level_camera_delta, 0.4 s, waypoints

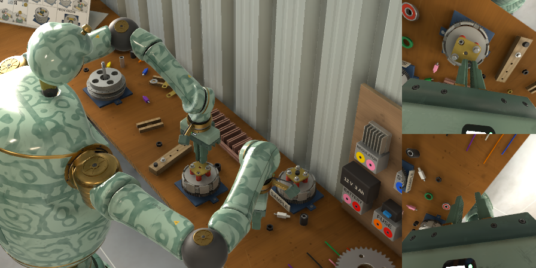R 97 1212 1074, -1 100 0, -18 0 -98, 26. L -44 1263 1361, 0 100 0, -73 0 68, 8. Base. Camera 1363, -2 65 76, 100 4 0

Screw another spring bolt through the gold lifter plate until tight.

R500500500 L500500500500603500493 B500500500
